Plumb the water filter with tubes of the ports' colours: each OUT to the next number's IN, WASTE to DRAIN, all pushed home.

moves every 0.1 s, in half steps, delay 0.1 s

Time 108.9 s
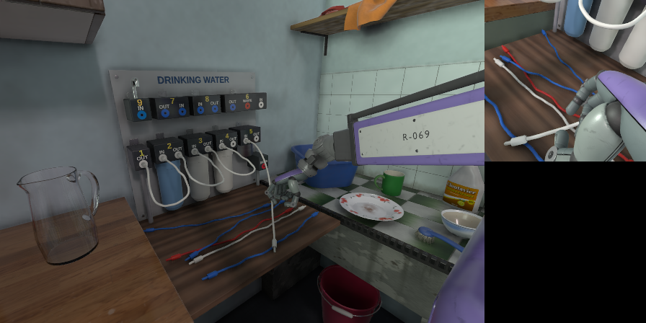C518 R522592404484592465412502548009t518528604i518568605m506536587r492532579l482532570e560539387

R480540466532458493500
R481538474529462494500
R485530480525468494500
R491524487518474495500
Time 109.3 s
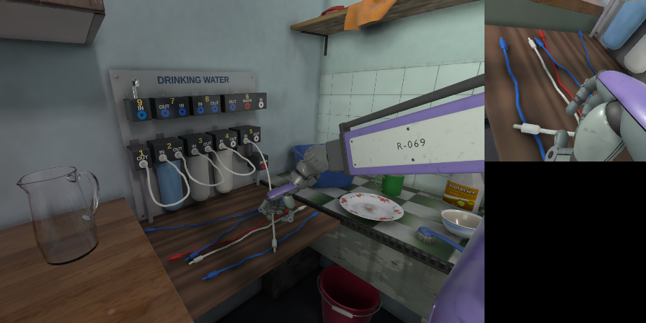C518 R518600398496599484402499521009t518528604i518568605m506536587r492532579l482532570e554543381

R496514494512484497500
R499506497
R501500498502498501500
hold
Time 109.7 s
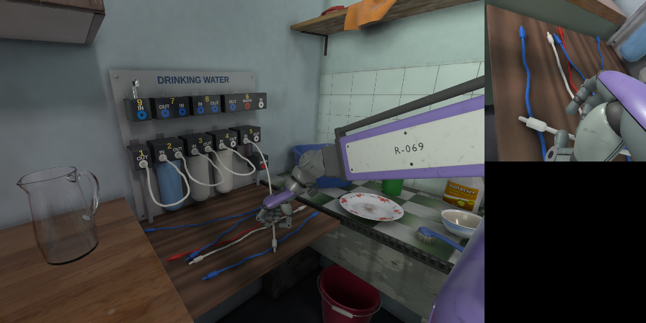C518 R517603397499600491401500511009t518528604i518568605m506536587r492532579l482532570e553544380

hold
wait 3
R501498503
hold
hold
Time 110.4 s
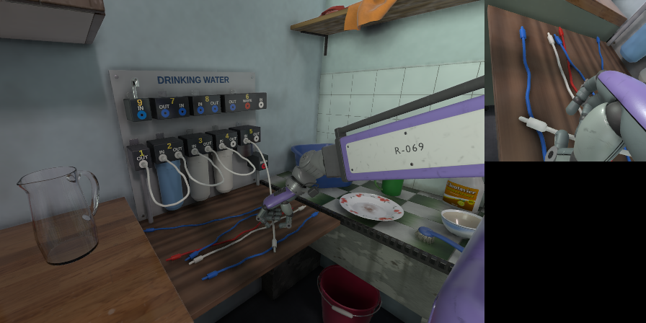C518 R517603397499600491401500511009t518528604i518568605m506536587r492532579l482532570e553544380

hold
R500514496503500499500t500503500i501497499
R500530496507500499500t500501500i500499499
R500536496508500497500t500506498i501493497m500499498r500499497l500500499
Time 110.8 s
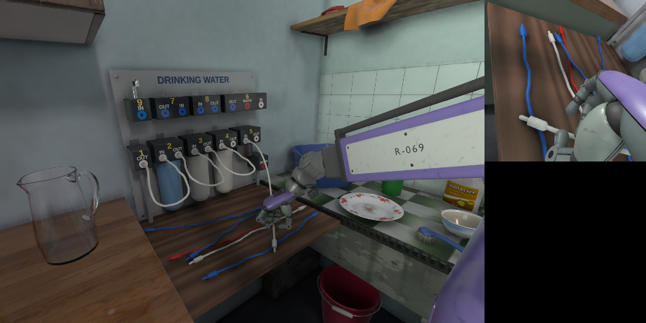C518 R517606397499600493401500511007t518530604i518566605m506537587r492532579l482532570e553546379

R500532496507500499500t499500500i500499500m501500500r500500499l500500501
R500526496t500503500i500497500m500500501
R502522496t501506498i501494498m500500499r500500498l501500500
R501512498t500499501i500499501m499500500r499500500l500501501
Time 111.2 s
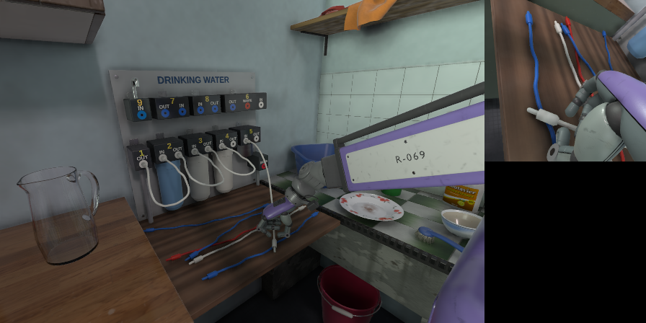C518 R517612396500600496401500511001t518533603i518562604m506536587r492532578l482532570e552551378

Rt500499500i500499500
Rt499498502i499503502m500500501
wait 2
Rt500502500i500496499
Rt500505500i501495499
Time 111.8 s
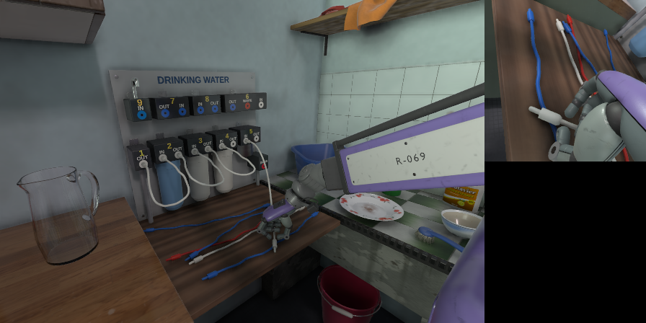C518 R517613396500600496401500511001t517533604i518562605m506536587r491532579l481532571e552552378

Ri501495499
Ri501495499
Rt500502500i500495499
Ri500495499
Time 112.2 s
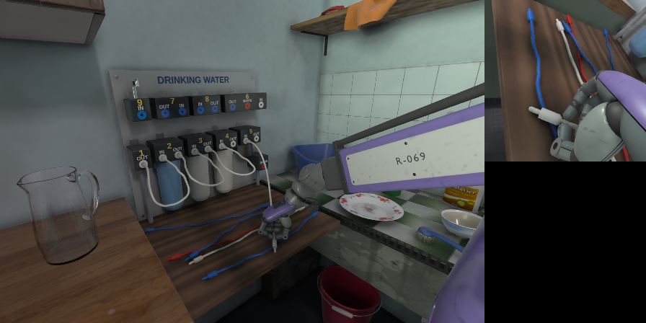C518 R517613396500600496401500511000t517538605i519556604m506536587r491532579l481532571e552552378

Rt500503499i501495498
Rt500504499i501495497
Ri501494497
Rt501504497i502494496m500500499r500499499l501500499
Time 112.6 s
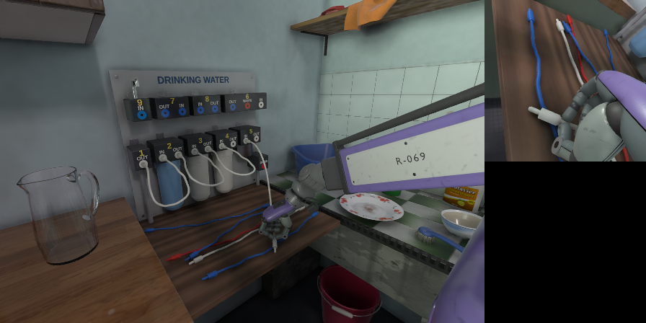C518 R517613396500600496401500511000t517539605i519555604m506536587r491532579l481532571e552552378

Rt502512492i503487490m500499496r501499496l501499496
Rm500498496l502499496
Rm500498496r501499496l502499496
Rm500498496r500499496l502500496
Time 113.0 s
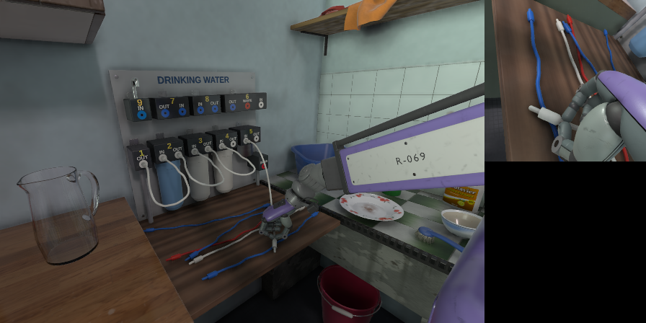C518 R517613396500600496401500511000t518539604i520554604m506534583r492531575l483531567e552552378

R502496501498504499500m500498496r500499496l501499496
R501490503497508496500m500499496r500499496l501499496
R502484505494512495500m500499496r500499496l501499496
R502478510489518495500m501499496r500499496l501500496
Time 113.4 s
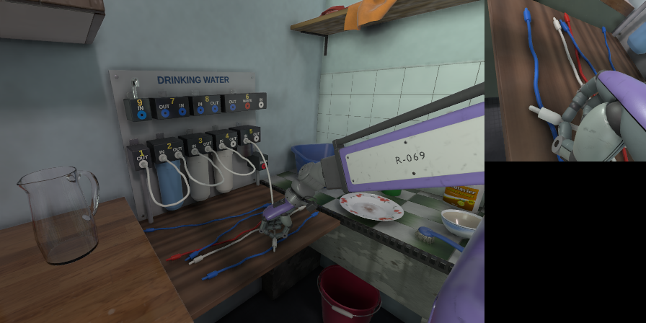C518 R517611397501600494401502516000t518539604i520554604m506533578r492529571l484530561e552550378

R504474515484526492500m501499496r500499496
R506468520483534490500m500499496r500499496l500500498
R506466525484536488500m500500496r500500496
R506468525484536488500r500500496l500501499
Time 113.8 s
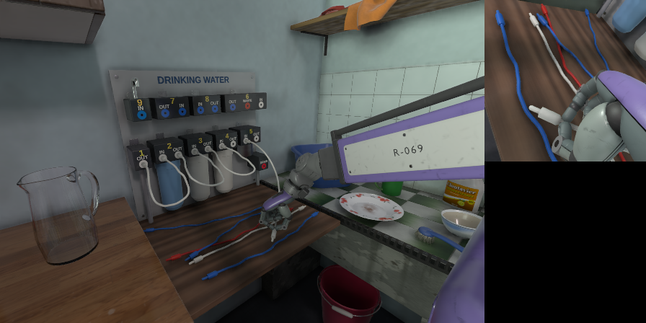C518 R519605400505598481408512536000t518539604i520554604m507532573r492528567l484530558e550544381

R504472524485532489500m500500497
R504476520489526490500m500501498r500500497
R503484512494518493500
R504492506
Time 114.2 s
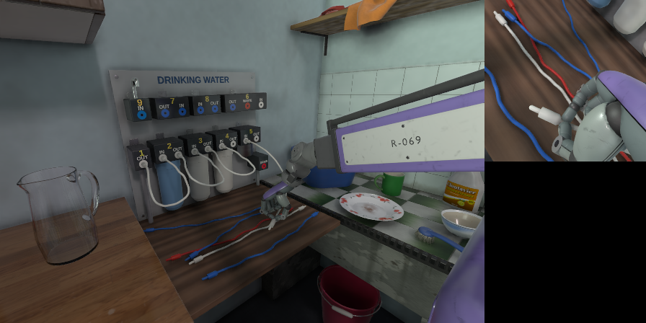C518 R519600404507596472417522552000t518539604i520554604m507533570r492528565l483531557e548539384

R502496501500502500500
hold
hold
R502490510497510496500
R505478522494522495500
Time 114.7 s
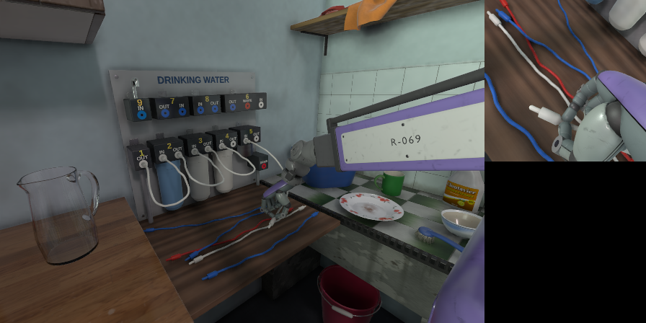C518 R519600404507595471418522553000t518539604i520554604m507533570r492528564l483531557e548538385

R505468531491536491500
R506462538490544489500
R505456542493550488500
R505454542493554488500t502514491i503486489
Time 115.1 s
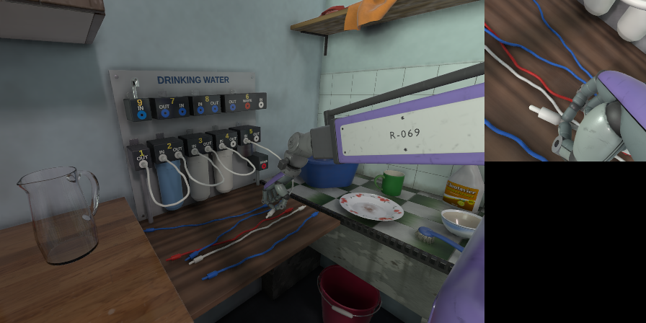C518 R520593411505593463437531571000t518539604i520554604m507533570r492528564l483531557e546531389

R503454541494556489500t502516489i503485487
R499454539495556491500t502519487i504483485
R496452540499558493500t503521485i505481483
R496454538501558494500t503522482i505480480
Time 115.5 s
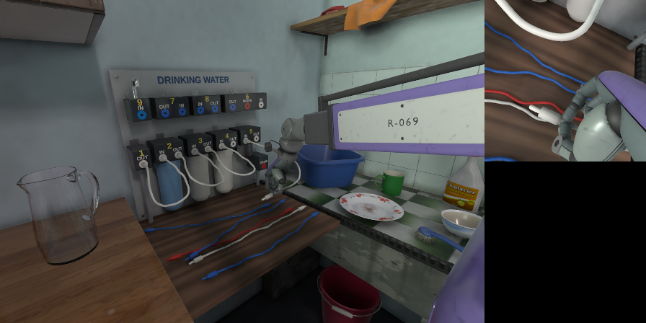C518 R520584420496591459472538588000t518539604i520554603m507533570r492528564l483531557e541522393

R493454539502556496500t504523481i506479479
R491454538504556497500
R487454538506558501500
R483456536508556502500
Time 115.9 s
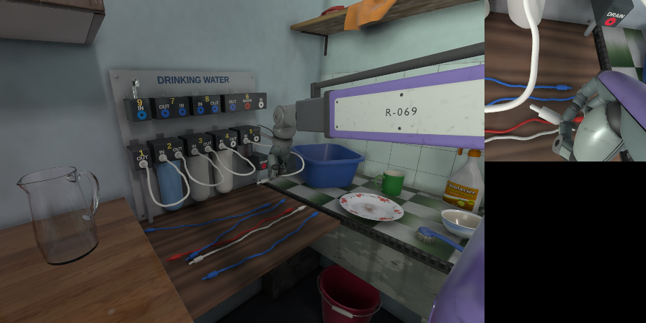C518 R518574428482592465511537592000t517540604i520554603m507533570r492528564l483531557e536515396

R480458537509556504500
R478458538513556506500
R472460540515554509500
R469460543519552511500
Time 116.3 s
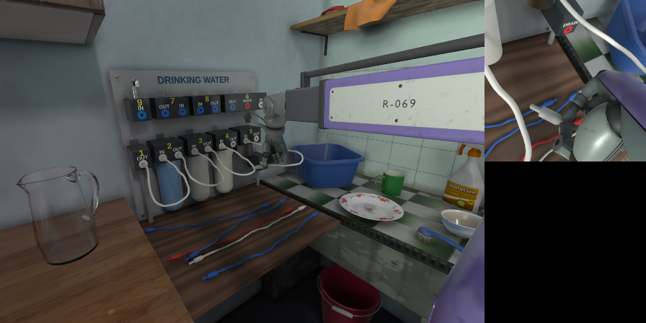C518 R513566437468593482546531583000t517540604i520554603m507533570r492528564l483531557e529509398

R462462544520552514500
R456466546522548515500
R450470550518540513500
R448474553515530511500
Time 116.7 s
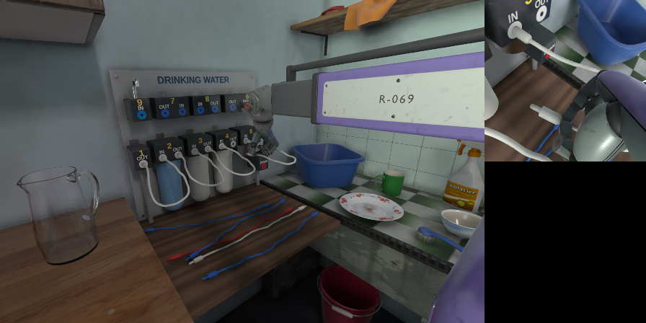C518 R504558447458590509570526567000t517540604i520554603m507533570r492528564l483531557e518506400

R453482549510518507500
R464490538
R479494521
hold
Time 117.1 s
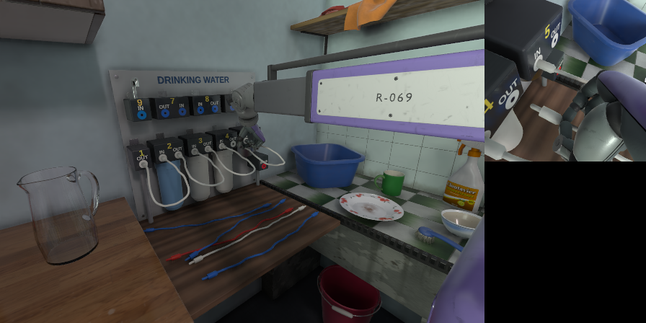C518 R495555457456588518576525560000t517540604i520554603m507533570r492528564l483531557e510505407

hold
hold
hold
hold
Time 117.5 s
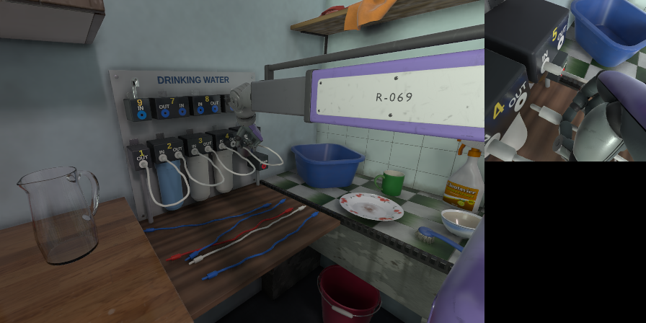C518 R494555457456588518576525560000t517540604i520554603m507533570r492528564l483531557e510505407

R499498506498496499500
R494496513496492498500
R493496514496492498500
R492498512
R495498511
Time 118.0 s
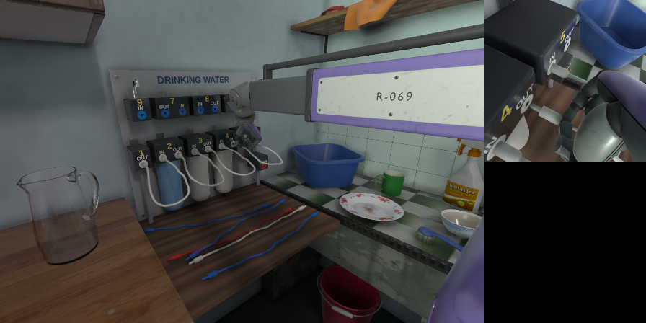C518 R493555459456589515573526563000t517540604i520554603m507533570r492528564l483531557e509504410

R494498508
R497498505
Rt503521484i505480482m500500499
Rt504523481i506479479
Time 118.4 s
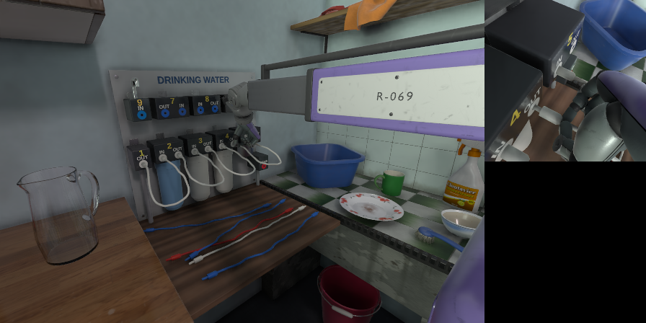C518 R492555461456589515573526563000t517540604i520554603m507533570r492528564l483531557e508504412

hold
hold
R497500507
R493500510
R491500514
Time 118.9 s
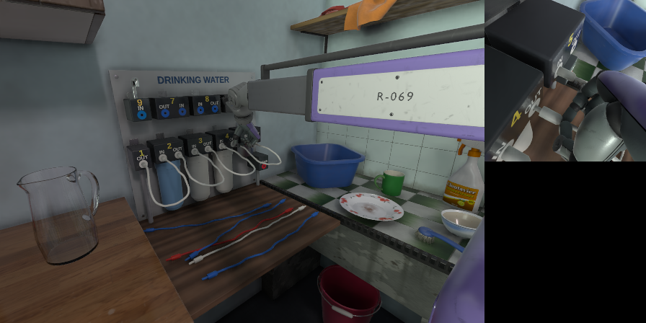C518 R491555462456589515573526563000t517540604i520554603m507533570r492528564l483531557e507505412

R492500512
R491500515
R490500517
R490500517
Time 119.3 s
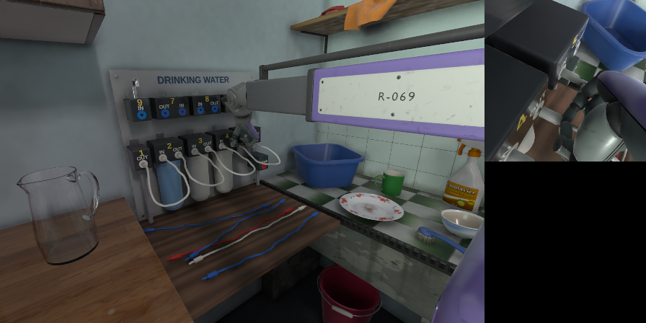C518 R490555463456589515573526563000t517540604i520554603m507533570r492528564l483531557e506505414

hold
hold
R496500509
R499500502
R502498496
